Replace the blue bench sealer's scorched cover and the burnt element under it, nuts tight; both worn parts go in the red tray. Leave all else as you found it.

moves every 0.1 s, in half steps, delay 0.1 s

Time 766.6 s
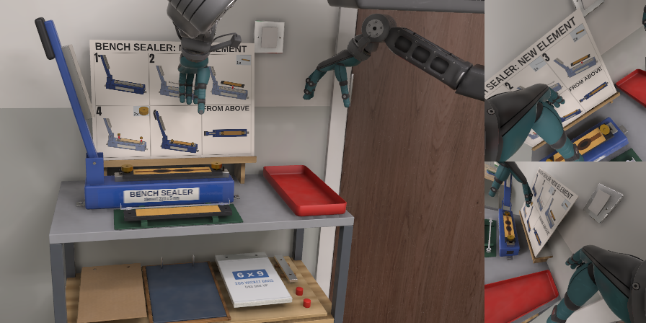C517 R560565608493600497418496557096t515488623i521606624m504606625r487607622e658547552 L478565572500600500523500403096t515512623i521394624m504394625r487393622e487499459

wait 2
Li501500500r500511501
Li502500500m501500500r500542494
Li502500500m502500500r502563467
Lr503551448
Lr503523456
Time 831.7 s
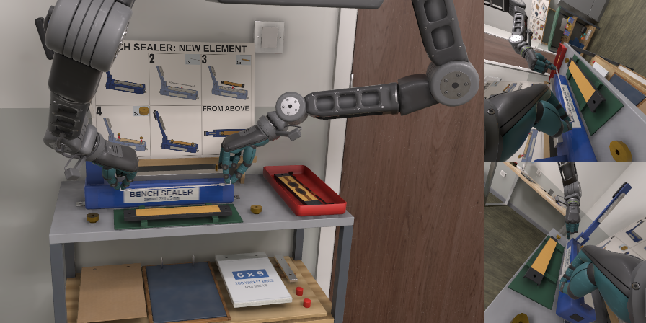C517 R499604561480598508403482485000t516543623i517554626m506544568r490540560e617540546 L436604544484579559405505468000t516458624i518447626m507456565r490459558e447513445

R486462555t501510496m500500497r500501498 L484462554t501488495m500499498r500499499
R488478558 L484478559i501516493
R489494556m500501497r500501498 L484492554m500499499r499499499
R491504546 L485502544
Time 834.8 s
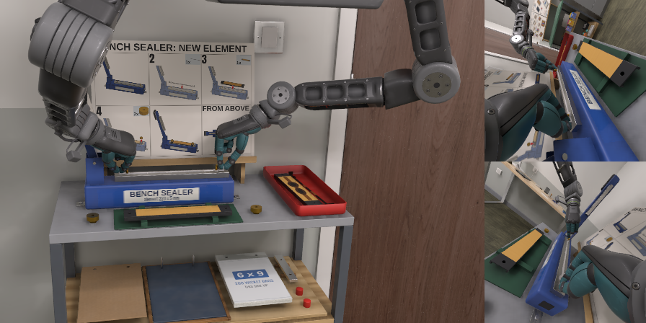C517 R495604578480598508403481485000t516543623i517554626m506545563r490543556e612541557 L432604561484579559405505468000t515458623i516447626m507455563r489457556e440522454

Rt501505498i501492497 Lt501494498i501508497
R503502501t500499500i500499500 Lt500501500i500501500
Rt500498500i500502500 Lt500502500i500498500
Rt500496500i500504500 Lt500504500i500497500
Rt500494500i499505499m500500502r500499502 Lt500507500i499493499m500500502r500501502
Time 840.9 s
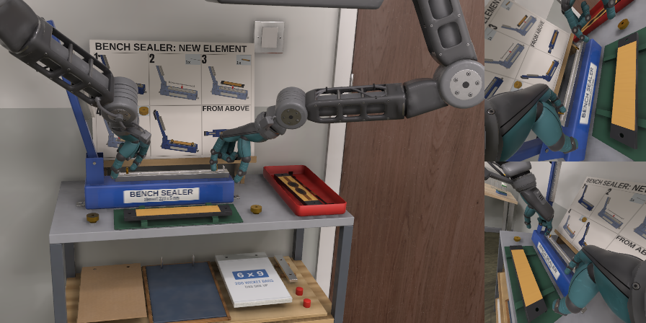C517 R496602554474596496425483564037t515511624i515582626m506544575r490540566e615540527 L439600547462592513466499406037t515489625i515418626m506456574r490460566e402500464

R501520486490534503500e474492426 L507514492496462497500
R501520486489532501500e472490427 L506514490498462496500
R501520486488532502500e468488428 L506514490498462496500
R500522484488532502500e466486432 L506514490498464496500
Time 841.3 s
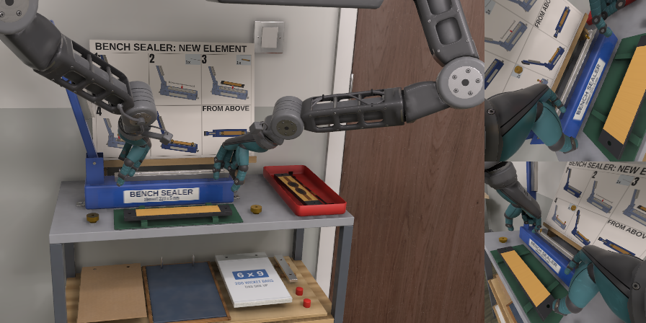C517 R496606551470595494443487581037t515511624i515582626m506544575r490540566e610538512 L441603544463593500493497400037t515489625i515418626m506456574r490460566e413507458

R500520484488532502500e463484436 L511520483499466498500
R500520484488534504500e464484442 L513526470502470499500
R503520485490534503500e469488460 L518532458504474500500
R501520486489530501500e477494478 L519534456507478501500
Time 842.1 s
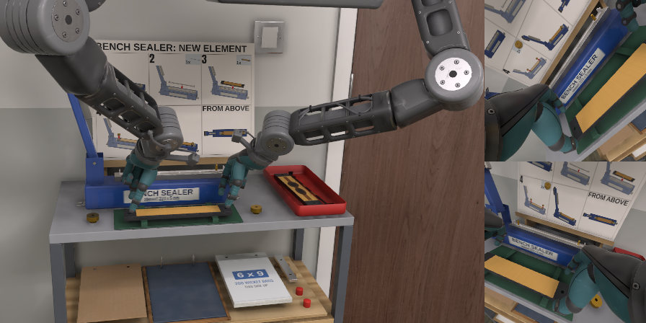C517 R496613546465593493476498597037t515511624i515582626m506544575r490540566e601535500 L446613533465593493524502403037t515489625i515418626m506456574r490460566e432513450

hold
hold
R502504499 L500502500
R502508499 L500508500
R500514500 L500514500
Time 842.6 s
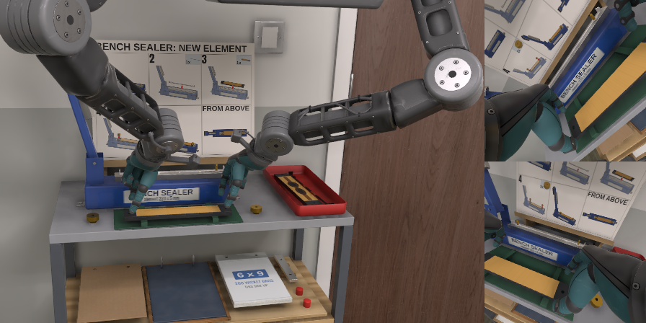C517 R497614546465593493476498597037t515511624i515582626m506544575r490540566e601535500 L446613533465593493524502403037t515489625i515418626m506456574r490460566e432513450

R498518501 L500520500
R500522500 L499522498
R502522499 L499522498
R500516500 L499516498
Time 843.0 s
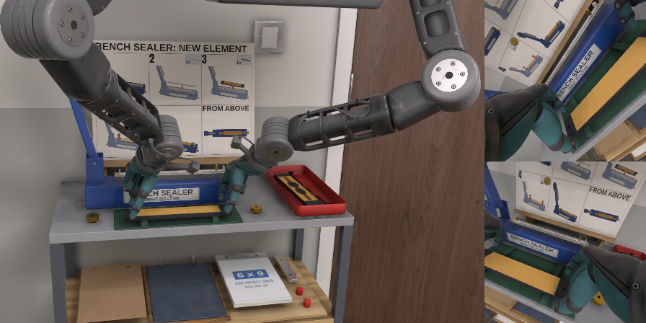C517 R497618546465593493476498597037t515511624i515582626m506544575r490540566e599536501 L445618532465593493524502403037t515489625i515418626m506456574r490460566e433515451

R500510500 L500510500
R500506500 L500506500
hold
hold
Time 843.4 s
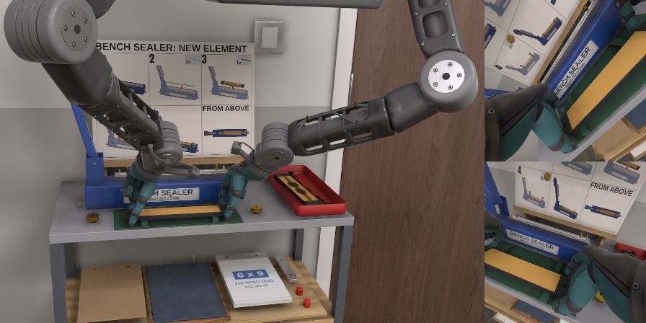C517 R497620546465593493476498597037t515511624i515582626m506544575r490540566e599536501 L445620532465593493524502403037t515489625i515418626m506456574r490460566e434516451

hold
Rt500513500i500488500 Lt500487500i500512500
hold
Rt500504500i500496500 Lt500496500i500508500
Rt500504499i500496499m500500498r500500499 Lt500495499i500504499m500500499
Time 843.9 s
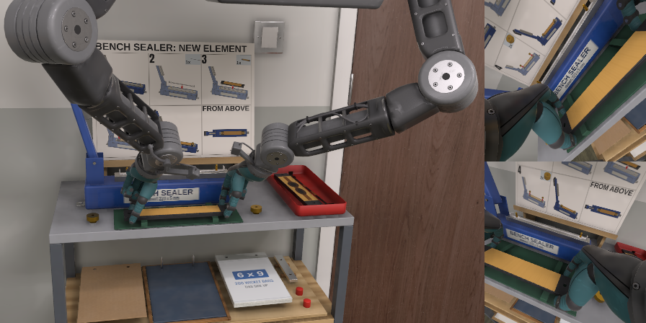C517 R497620546465593493476498597024t515520624i515573626m506544575r490540566e599536501 L445620532465593493524502403023t515480625i515426626m506456574r490460566e434516451

Rt501508499i501492498m500500497r500500497 Lt501490498i501508498m500500497r500500497
Rm500500497
R500494500t501509499i501492499m500500497r500500497 L500494500i501508499m500500497r500500497
R498484501m500500497r500500497 L501484502m500500497r500500497
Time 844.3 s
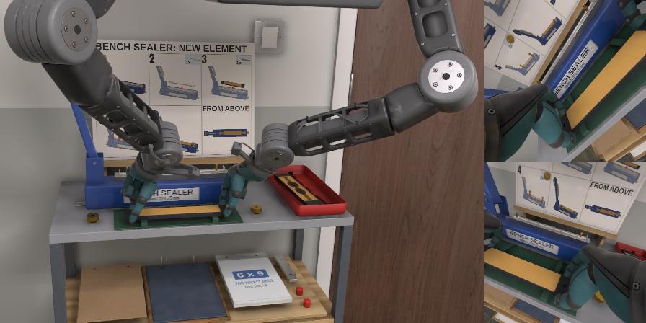C517 R497619546465593493476498597023t515521624i516572625m506544571r490540563e599536501 L445619532465593493524502403022t515479624i515427625m506456571r490460563e434516451

R497468504m500500497 L498470505m500500497
R498452508m500500497r500500497 L498452508m500500497r500500497
R494440519 L494440519
R491436534m500500497r500501497e510504510 L491436534m500500497r500499497
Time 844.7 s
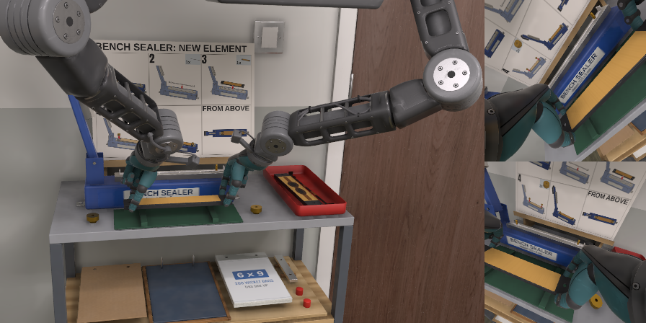C517 R496610548465593493476498597022t515521624i515573626m506544567r490540559e601535500 L445610534465593493523502403022t515479624i515427626m506456568r490460559e431512450

R488440554e502514524 L486440555
R485450569m500500497r500501498e493520533 L483450570m500500497r500499498
R481464578500502500500e482526542 L482464580
R480478586e477530555 L480476586m500499498r500499499
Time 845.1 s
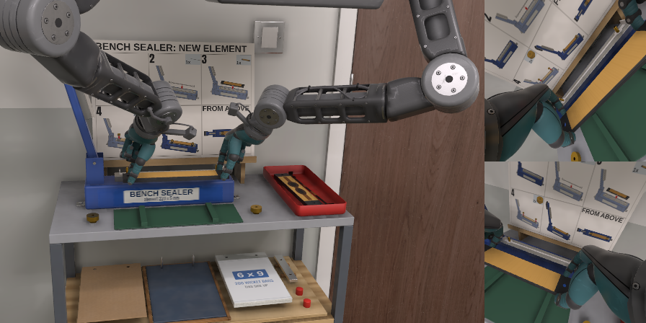C517 R493600561465593493477498597022t515521624i516573626m506544564r490541557e600539506 L442600548465593493523502403022t515479624i516427626m506456564r490459557e427515454

R482490580t500508498m500501498r500501499e486532571 L483488582
R485500569e490526571 L485500569
R489508547e492518549 L489506547m500500499r499499499
R493508524e494508523 L493508524
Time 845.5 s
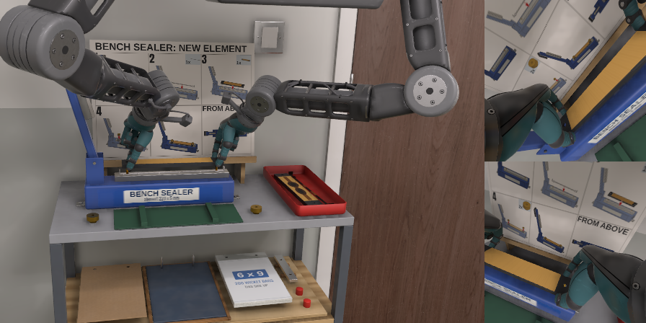C517 R490599575465593493477498597023t515521624i516573626m506545562r490542556e597544519 L439599562465593493523502403023t515479624i516427626m506455563r490458556e426523463

R498506508e497504506 L498506508
L499504503
R501502502
hold
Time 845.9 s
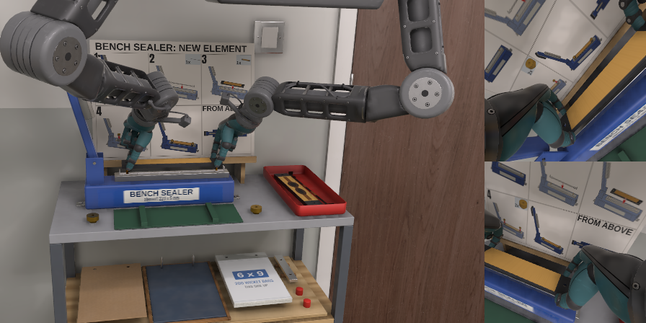C517 R490600577465593493477498597023t515521624i516573626m506545562r490542556e596545520 L438600563465593493523502403022t515479624i516427626m506455562r489457555e426524464

L500500500
hold
R500502500500498500500 L502502499
R500506500 L501506497
R500510500 L501510497500498500500
R500510500 L502512499
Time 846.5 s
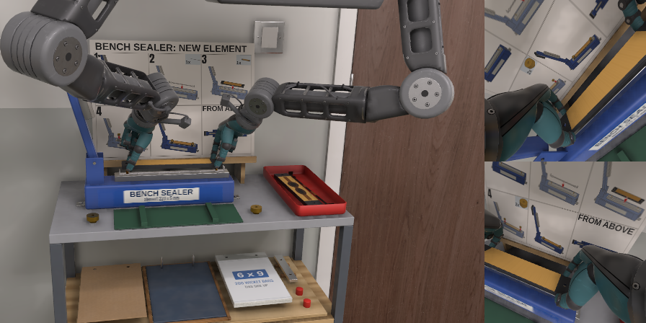C517 R489601577465593493476498597023t515521624i516573626m506545562r490542556e596545521 L438601563465593493524502403022t515479624i516427626m506455562r489457555e427525464

R500512500 L500512500
R500510500 L500512500
R500508500 L500508500
R500504500 L500504500
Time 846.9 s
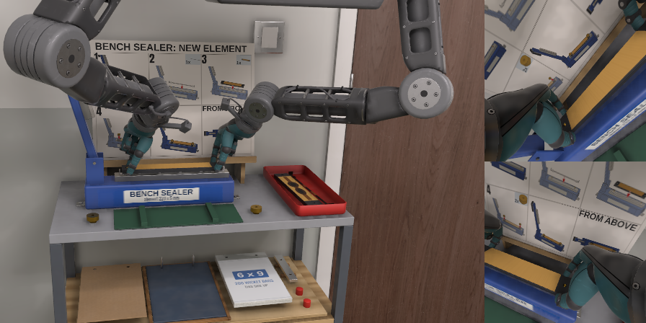C517 R490603577465593493476498597023t515521624i516573626m506545562r490542556e596545521 L438603563465593493524502403022t515479624i516427626m506455562r489457555e428526464

hold
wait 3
R500502500 L500502500
R500506500 L500506500
R500510500 L500510500
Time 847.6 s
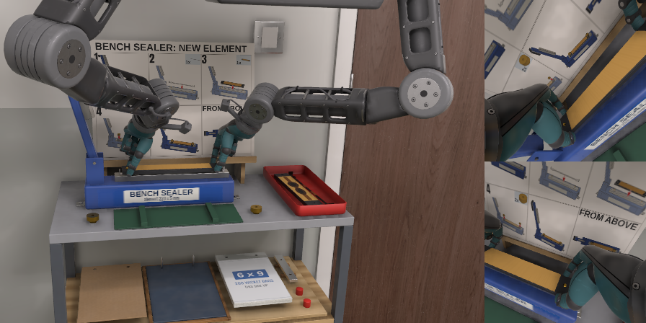C517 R489604577465593493476498597023t515521624i516573626m506545562r490542556e596545521 L438604563465593493524502403022t515479624i516427626m506455562r489457555e428526465

R500510500 L500510500
R500510500 L501508502
R500506500 L501506502
L500504500
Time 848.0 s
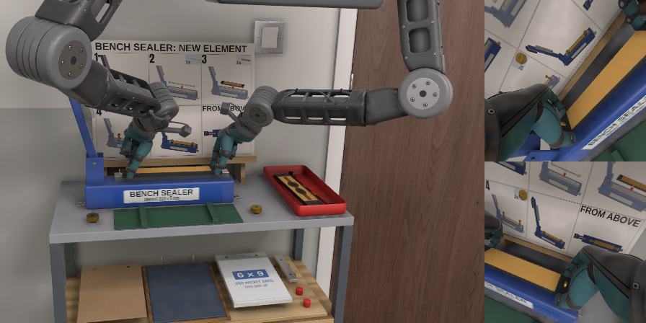C517 R490606577465593493476498597023t515521624i516573626m506545562r490542556e595545521 L438606563465593493524502403022t515479624i516427626m506455562r489457555e428526465

R500500500
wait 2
Rt500504499i500496499 Lt501496499i500504499
Rt499500500i500499500 Lt499500500i500501500
Rt500498500i500502500 Lt500502500i500498500
Rt500496500i500504500 Lt500504500i500496500
Rt500490500i500511500m500499503r500499502 Lt500510500i500490500m500501503r500501503
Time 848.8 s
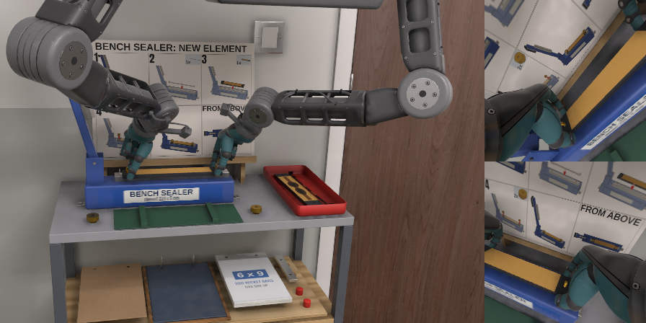C517 R490606577465593493476498597026t515519624i515575626m506545562r490542556e595545521 L438606563465593493524502403026t515481624i515425626m506455562r489457555e428526465

Ri500509500m500499506r500499505 Lm500501507r501502506
Rm500500507r500499505 Lm500502507r501502508
Ri500501500m500500506r500499506 Li500499500m500501507
Rm500500505r500499505 Lm500500505r500501504
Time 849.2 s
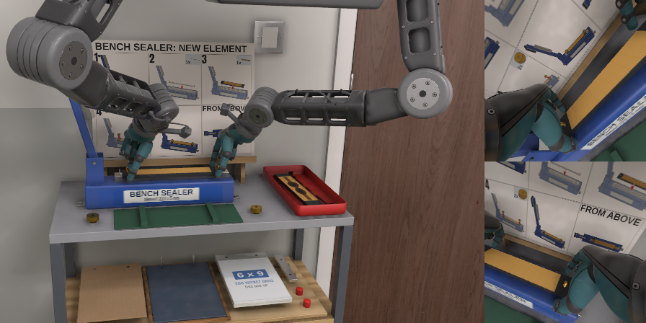C517 R490606577465593493476498597039t515510624i515584626m506544569r490541561e595545521 L438606563465593493524502403038t515490624i515416626m506457569r490459562e428526465

Rm500499504
R500496500r500500502 L500496500m500499502r500500502
R500486500m500500502 L500486500
R502474499 L500472500501502497500
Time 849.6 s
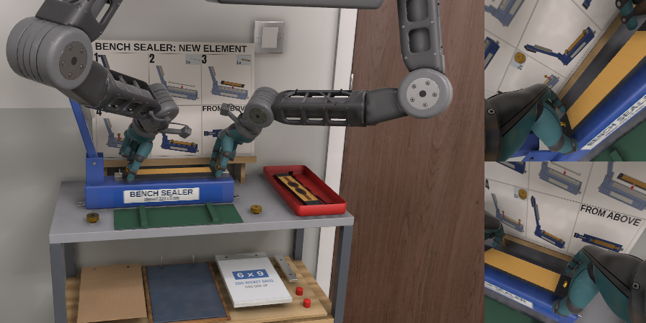C517 R490605577465593493476498597039t515510624i515584626m506543573r490540565e596545521 L438606563465593493524502403039t515490624i515417626m506456574r490460566e428526465

R501462497 L500460500503504496500
R502462495502500499500 L498460496506508494500
R502472492503500496500 L496470493511514492500
R504486486503500496500 L494482489516520487500e460446476
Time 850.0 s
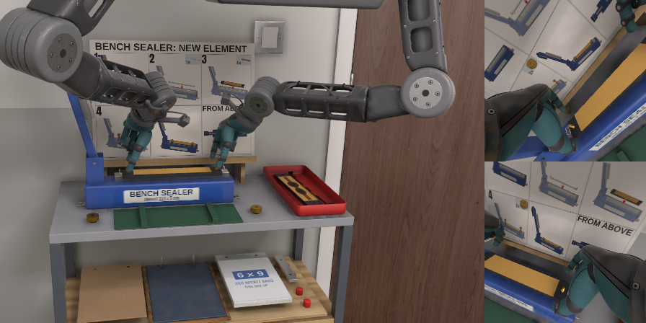C517 R490598576465594494476498597039t515510624i515584626m506544574r490540566e597544519 L439598563468595497520504402039t515490624i515417626m506456574r490460566e421520462

R505492484503500496500 L493488490519524485500
R507496483504500495500 L494490489520526482500
R505496484504500495500 L494490489520528482500
R505496484503500496500 L494492489520528482500
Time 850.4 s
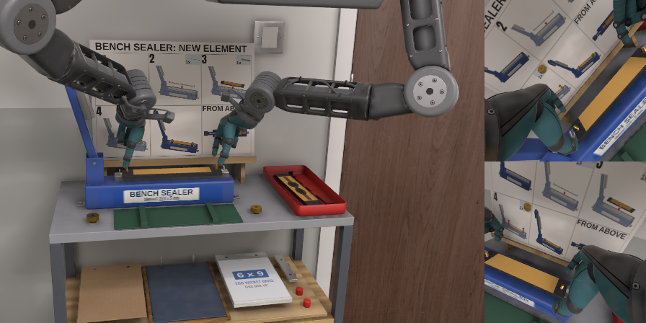C517 R491596573468595496476496597039t515510624i515584626m506544574r490540566e597543516 L438595561480597515504516401039t515490624i515417626m506456574r490460566e414507458

R507496483503502496500 L495492491520526482500
R508496485504502495500 L497494490520526482500
R505496484504500495500e505496493 L496494488520526482500
R508498482504500495500 L494498485516526483500
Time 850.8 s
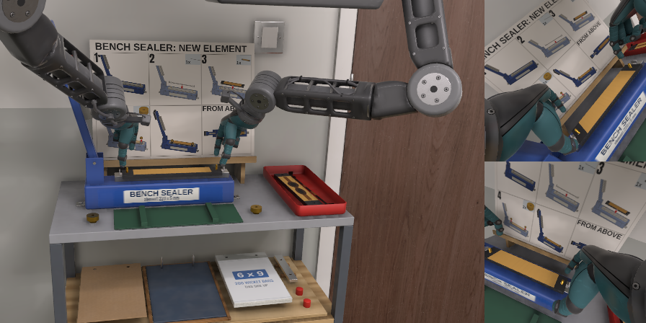C517 R492595570471596499477494597039t515510624i515584626m506544574r490540566e598542513 L437594560496595532488531406039t515490624i515417626m506456574r490460566e420504450

R517502477505500493500 L493502479510528485500
R523506467507502492500 L487512468502528490500e499496498
R531510461510502490500 L484524454490528494500e456476512
R537514455513502486500 L481534447481528499500
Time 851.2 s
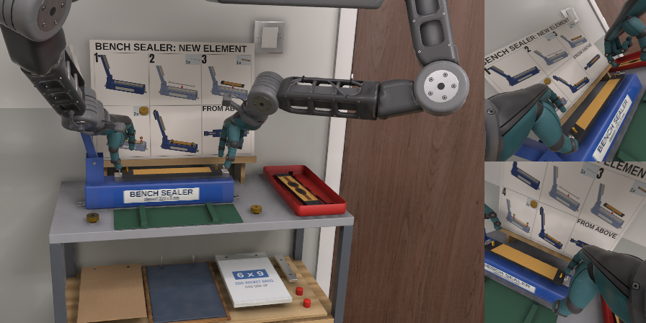C517 R497596564476597503477491597039t515510624i515584626m506544574r490540566e601540509 L436595555511593535473537411039t515490624i515417626m506456574r490460566e422503448

R542516455512502484500 L481538444477524503500
R541520462511502487500 L481536447480516509500
R534520475510502488500 L482530453482504512500e483480502
R530522484509502491500 L482528458483494514500e525498480
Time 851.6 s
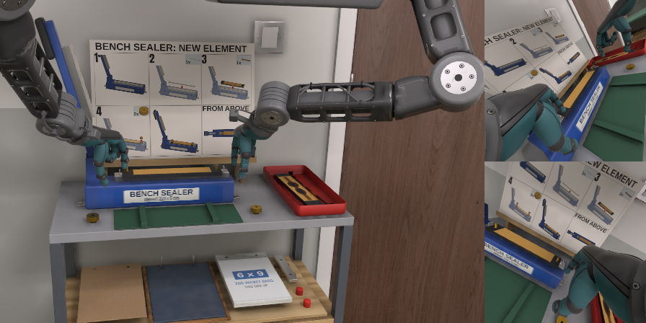C517 R505600556485598512477485596039t515510624i515584626m506544574r490540566e605536504 L432602543512597520459523412039t515490624i515417626m506456574r490460566e413497452

R529524487509502491500 L479528461483490516500e563518464
R533526485508502489500 L478530459484488520500e578524463
R529524487506502490500 L479528461484486520500e571520471
R522520490505500493500 L480522467486488517500e558516480
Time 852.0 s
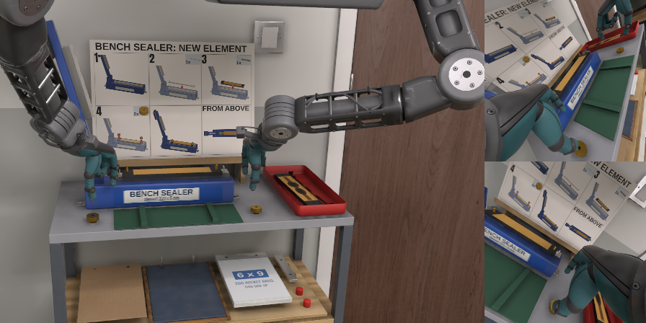C517 R512605553492598518477481596039t515510624i515584626m506544574r490540566e607535503 L427608534499600509464508407039t515490624i515417626m506456574r490460566e427501445

R513514495504500495500 L486516478490492512500
R508506498 L493508490
hold
hold
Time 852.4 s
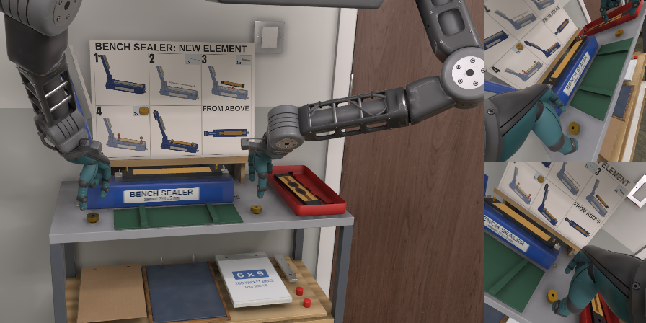C517 R515607552495598520477479595039t515510624i515584626m506544574r490540566e608534503 L425611530492600503468500405039t515490624i515417626m506456574r490460566e432502443

L500500500
Li500499500
Lt500504501i501495501m499500509
Lt500511501i504487501m499495528
Lt500518500i506484500m499462547
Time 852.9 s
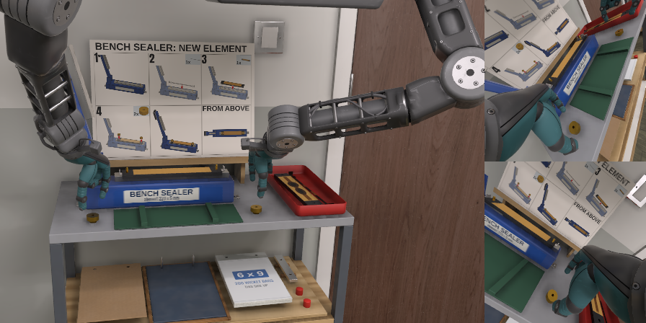C517 R515607553495598520477479595039t515510624i515584626m506544574r490540566e608534503 L424611530492600503468500405043t515493625i516413626m506457580r490460566e432502443

Lt501517498i504485498m502440540
Li503492498m502446522
Lm499472502
Lm499490499
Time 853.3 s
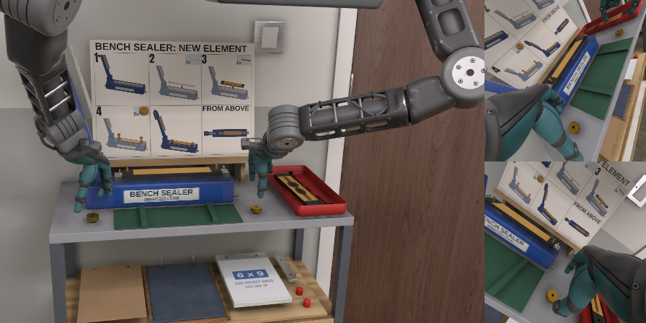C517 R515607553495598520477479595039t515510624i515584626m506544574r490540566e608534503 L424611530492600503468500405096t516511623i523395625m507400626r490460566e432502443

hold
Lm500497500
Rt500497501i501505501m499500508
Rt500489501i504513500m498506528
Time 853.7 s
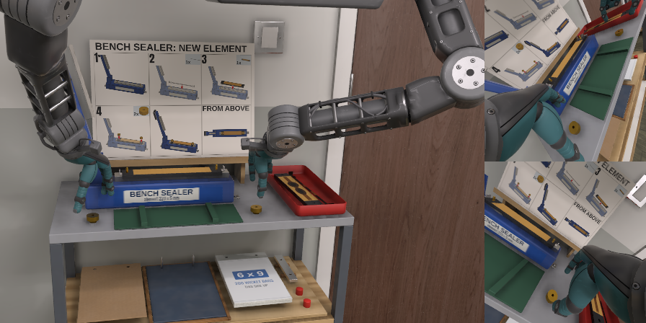C517 R515607553495598520477479595040t515509624i515585626m506543576r490540566e608534503 L424611530492600503468500405096t516512623i524394624m506394625r490460566e432502443

Rt500482500i506518499m499531546
Rt500482498i506516498m499555540
Ri505510498m499553521
Rm503532504
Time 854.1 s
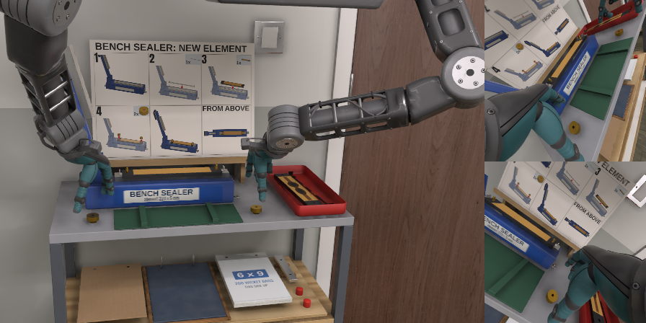C517 R515607553495598520477479595095t515489623i522606624m504592626r490540566e608534503 L424611530492600503468500405096t516512623i524394624m506394625r490460566e432502443

Rm502514500
hold
hold
Rt500502501i500499500m500500499 Lt499499500i500501500m500501500
R500506500497500499500t500517501i500488500m500488499 L500502500t499489501i500512501m500512500
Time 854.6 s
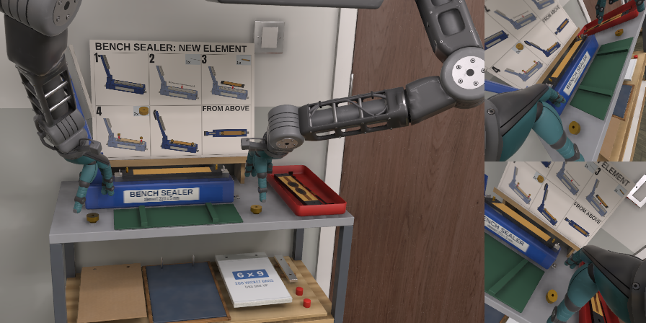C517 R515607553495598520477479595096t515488623i524604625m506606626r490540566e608534503 L424611530492600503468500405096t516512623i524394624m506394625r490460566e432502443

R501512502493500499500t500516501 L498506501t500487501i500514501
R502518504487500498500t501512501i500492499m500488500 L497512504t500486500i500513500m500512500
R502524504484500495500i500491499m500488500 L496518505t500488500i500512500m500512500
R500528504481500494500t500502498i500488500m500488500 L496520505t500487500i500512500m500512500
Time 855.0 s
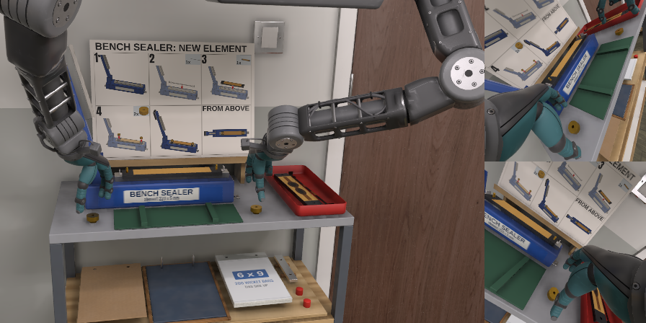C517 R515610553496599514477486596073t515504627i523591625m506593625r490540566e607535503 L424613531492600503468500405073t515497624i524410625m506407625r490460566e431504444

R500528504480500497500t500501498i500488500m500488500 L497520504t500486500i500513500m500512500
R500528504485500497500t500507499m500489500 L499520503i500505500m500512500
R503528505489500497500t500511500i500495500m500495500 L499520503t500497500i500505500m500505500
R500528504t500511500i500496500m500495500 L498520501t500498500i500503500m500505500
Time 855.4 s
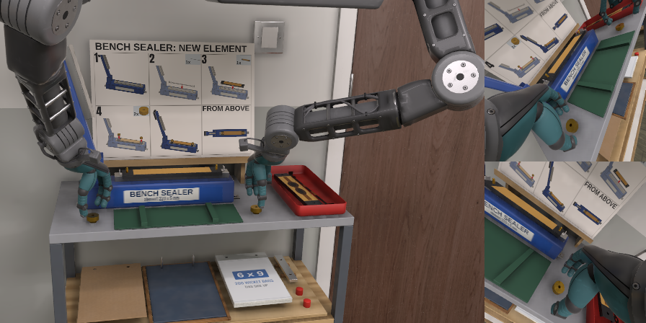C517 R515616553500600502477498597054t515508624i523578625m506577625r490540566e604537505 L424617531492600503468500405045t515482624i524422625m506423625r490460566e430507446

R499526507t500501500i500498500m500499500 L499518503i500502500m500501500
R498522505t500504500i500496500m500495500r500500499e496508514 L501516502t500494499i500503499m500504499r500500498
R499516503t500501500i500499500m500499500r500500501 L501510502t500499500i500501500m500501500r500501500
Rt500506500i500498500m500498500r500500499 Lt500495500i500503500m500503500r500500499
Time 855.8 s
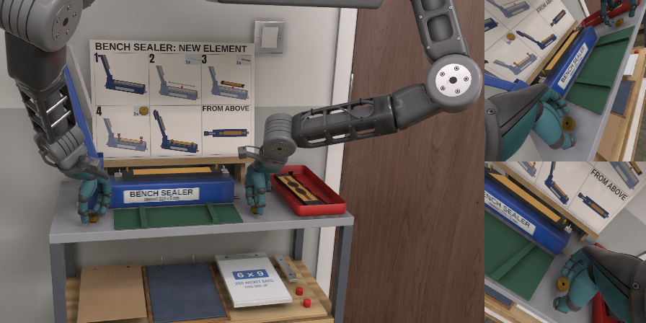C517 R515621555500600500477499597042t515516625i523573625m506573625r490540565e603538507 L423621532492600503468500405038t515479624i524426625m506426625r490460565e430509448

R500502500t500503500i500501500m500501500r500500501 Lt500502501i500499501m500499501r500500501
Rm500501500 L500500500m500499500
Li500499500
Rt500506500i500494500m500494500 Lt500493500i500507500m500507500
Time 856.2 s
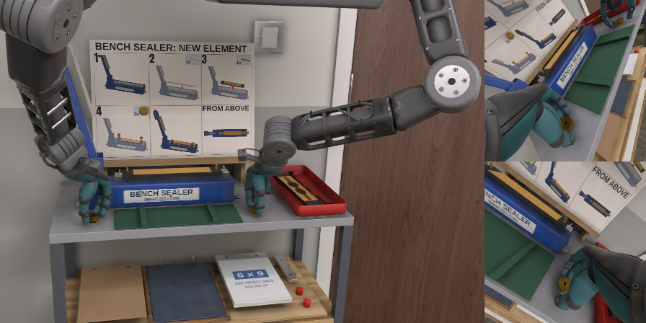C517 R515622555500600500477500597040t515519625i523574625m506574625r490540566e603538507 L423621532492600503468500405039t515480625i524426626m506426625r490460566e430509448

Rt500512500i500488500m500488500 L500502500t500487500i500513500m500512500
R501500502t500512500i500488500m500488500 L498502501m500511500
Rt500504499i500499499m500499499r500500499 L498502501t500494499i499503499m500502499
Rt500508498i500499499m500498498r500500497 Lt501492497i499501498m500502498r500500497
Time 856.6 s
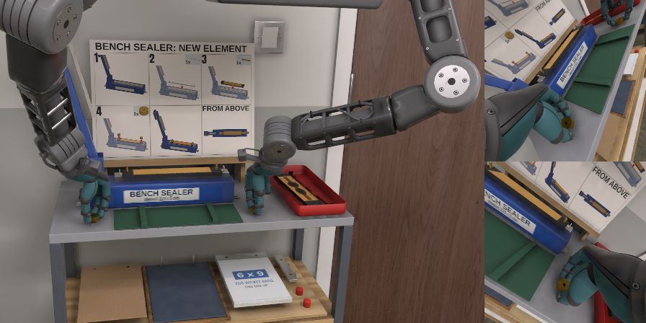C517 R515622555500600500477500597022t515527625i524564626m506565626r490540566e603538507 L423621532492600503468500405022t515472625i524436626m506435626r490460566e430509448

R500500500t501512497i499497499m500497498 Lt501489496i499503498m500503497
Rt501510497i499495499m500495498r500500497 Lr500500497
Ri499494498m500493498r500500497 Li499506499m500506499r500500497
R500498500t500509497i499493498r500500497 L500498500t500491498m500506499
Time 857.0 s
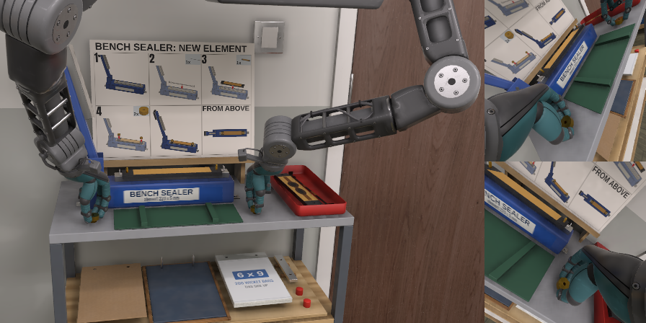C517 R515622555500600500477500597021t516530624i523566625m506566625r490540563e603538507 L423622532492600503468500405021t516470624i524434625m506433624r490460563e430509448

R497486499i500494499r500500497 L501486502r500500497
R497472499i500495499r500500497 L502472504r500500497
R491454500 L506454506500498500500
R486440503t500511498r500501498 L511440512500494500500i500504499r500499498
